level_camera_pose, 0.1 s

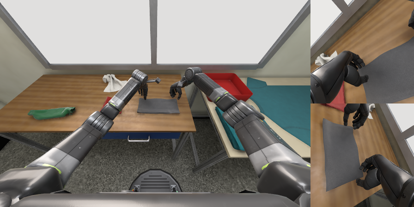R 149 539 530, 12 98 -16, -72 19 67, 30, tips 15 24 124, 21 69 126, 4 69 125, -12 70 121, -28 72 109. L -73 541 538, 0 99 -17, 4 -17 -99, 31, tips 15 -24 124, 21 -69 125, 4 -70 125, -12 -70 122, -28 -71 109. Base. Head 0 49. Camera 1445, 0 76 65, 100 0 0
R537635382512598484428519567030t500500500i500500500m500500500r500500500l500500500 L482635385500599483504483401031t500500500i500500500m500500500r500500500l500500500 B500500500 E500500

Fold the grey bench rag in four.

R538635381512598486419518556030i500501500m500500501 L483635382500599487505487401030m500500499
